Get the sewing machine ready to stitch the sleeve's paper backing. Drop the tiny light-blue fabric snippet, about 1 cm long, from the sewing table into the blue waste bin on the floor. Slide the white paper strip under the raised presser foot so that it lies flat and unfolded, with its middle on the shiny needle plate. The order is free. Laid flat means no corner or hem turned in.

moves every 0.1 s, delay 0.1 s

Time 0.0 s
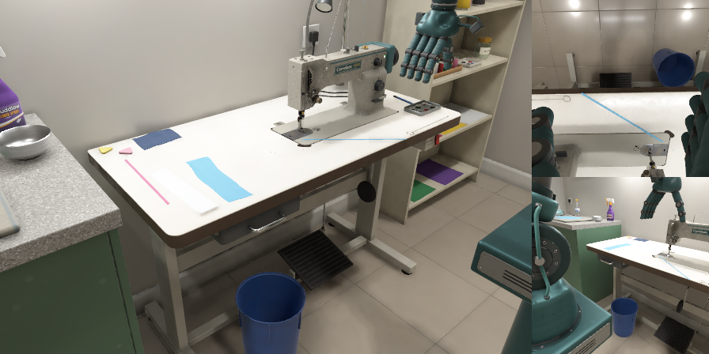C530 R608580532500600500421500439126t500424645i535574647m512574647r488574647l465574647

hold
Ri500503499l500503499
Ri500511495l500511495
Ri500520489l500520489
Ri500519489l500519489
Ri500516489l500516489
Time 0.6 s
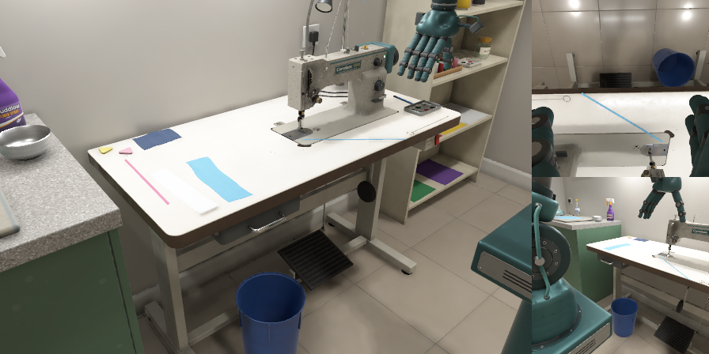C530 R608580532500600500421500439126t500424645i535588640m512574647r488574647l465588640

Ri500511491l500511491
Ri500507494l500507494
hold
hold
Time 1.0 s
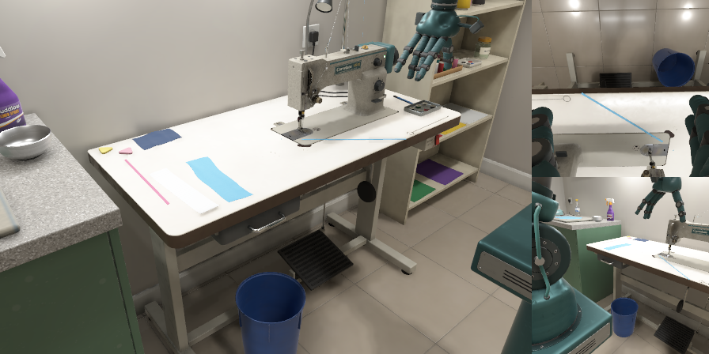C530 R608580532500600500421500439126t500424644i535602630m512574647r488574647l465602630

R491502501500501501500t500504500m500496500r500496500
R478506503501502502500t500507500m500493500r500493500
R463510505502503503500t500510500m500491500r500491500
R453513506502503503500t500510499m500490499r500490499
R446515507502503503500t500509499m500490499r500490499
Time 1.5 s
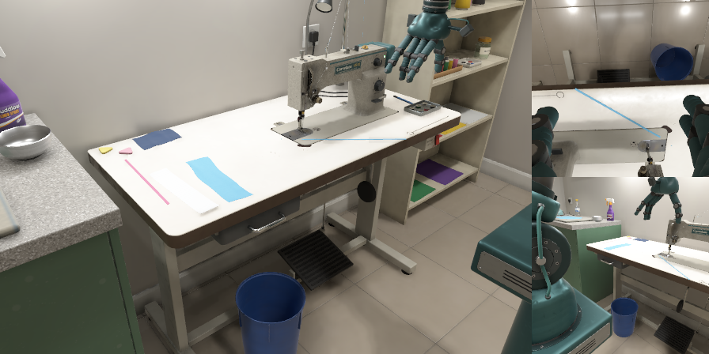C530 R601582534498600501419499441117t500431645i535602629m512566647r488566647l465602629

R445515506501503503500t500508500m500490500r500490500
R444515507501503504500t500507500m500490500r500490500
R444515507502504504500t500507499m500489500r500489500
R443516507502504504500t500507499m500489497r500489497
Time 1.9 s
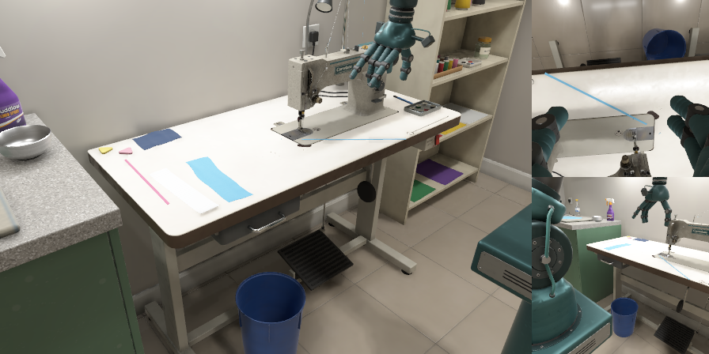C530 R579588536494600503417497445096t500440645i535602629m512554647r488554647l465602629

R444515507502503504500t500508499m500489493r500489493
R444515508502503504500t500509500m500489489r500489489
R443515507502503504500t500510499m500490487r500490487
R443516507502503504500t500510495m500490491r500490491
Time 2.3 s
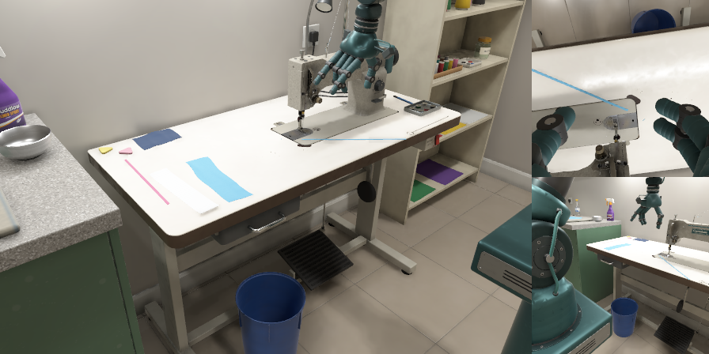C530 R557594540490599506414495449073t500447644i535602629m512538640r488538640l465602629

R444516507502503504500t500511491m500490495r500490495
R445516508502503504500t500510490m500490499r500490499
R445517509502503504500t500510488m500490500r500490500
R448520513502503504500t500509491m500495500r500495500
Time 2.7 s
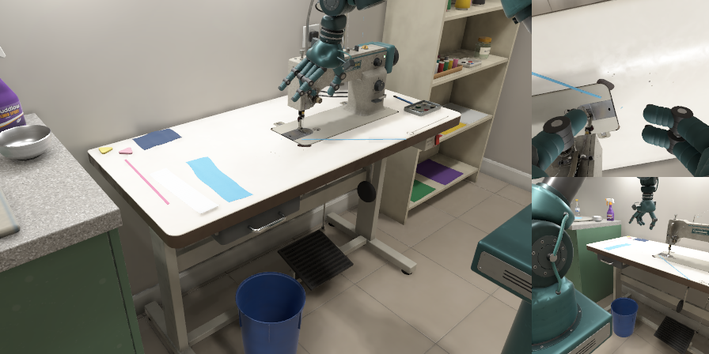C530 R534600543486599509412492452047t500460638i535602629m512526631r488526631l465602629

R451524517502503503500t500509495m500495500r500495500
R457529523502504503500t500508498m500495500r500495500
R463532527502504504500t500507500
R472533530502503504500t500508501
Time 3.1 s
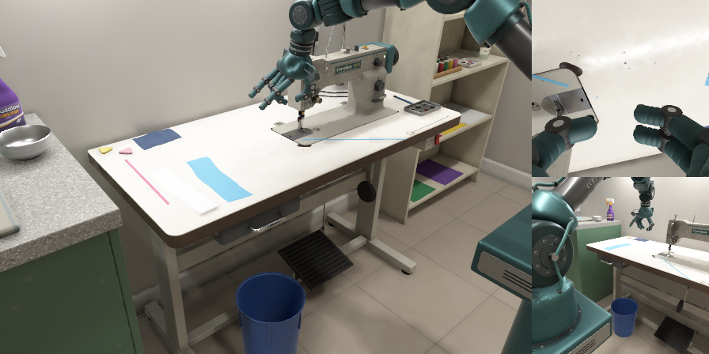C530 R514609549483598512411490456029t500471628i535602629m512518631r488518631l465602629

R482530529502503504500t500506500
R489527526502503504500t500506500
R493522523502503504500t500506499
R496515515501503503500t500502499i500499501m500499499r500499499l500499501
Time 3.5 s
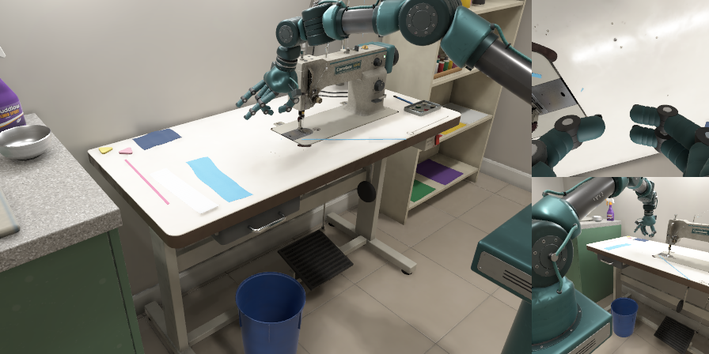C530 R506621560479597515409486460020t500477629i535602629m512516631r488516631l465602629

R499507508t500502498i500496504m500497499r500497499l500496504
Rt500500499i500501500m500500499r500500499l500501500
Rt500502500m500501500r500501500
hold
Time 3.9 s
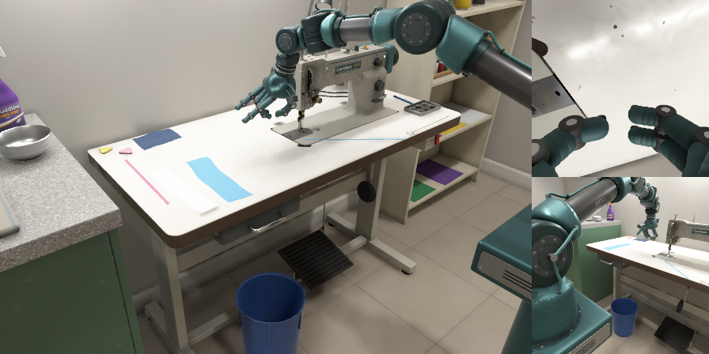C530 R504625564477596516409484463016t500480628i535601631m512514630r488514630l465601631

R500502501
R502511506i500502498l500502498
R504522512501500500500
R506531517
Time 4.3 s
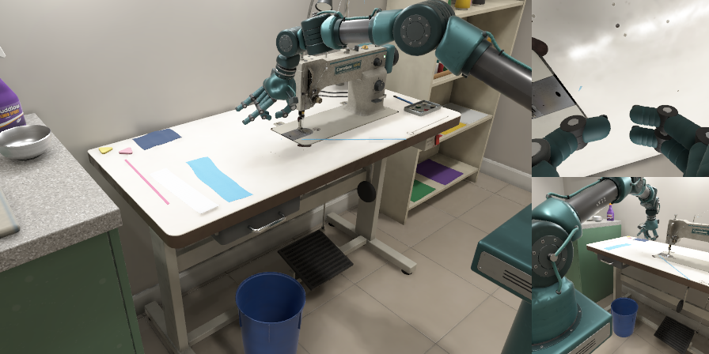C530 R505628566477596516409484463016t500482628i535601631m512516630r488516630l465601631

R506533517
R506533517
R505530514
R503525511
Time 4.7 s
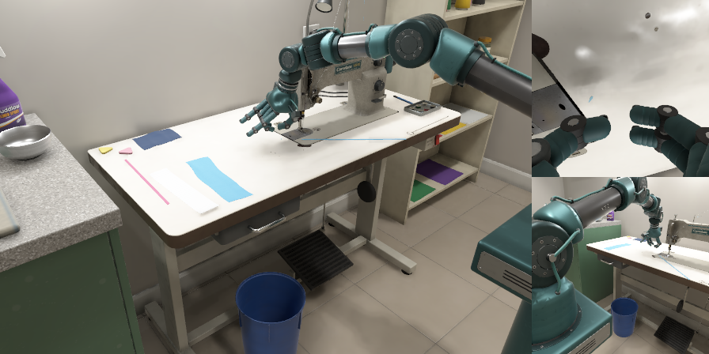C530 R507641572477596517409485463016t500482628i535601631m512516630r488516630l465601631

R502521507
R501515504
R501511502
hold
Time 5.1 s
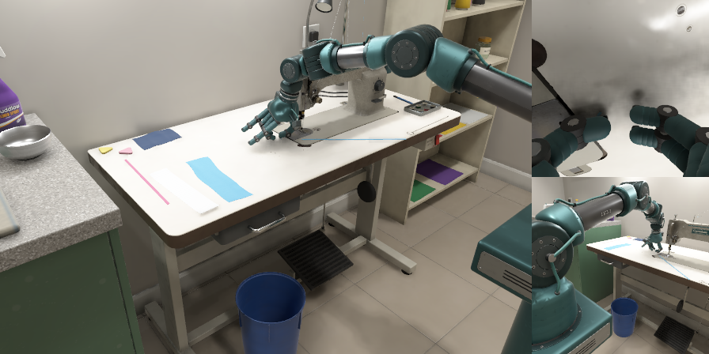C530 R508648575477596517409485462016t500482628i535601631m512516630r488516630l465601631

hold
R500500500
hold
hold
R500501500
R500502500
R500503500
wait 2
R502502493t500499502
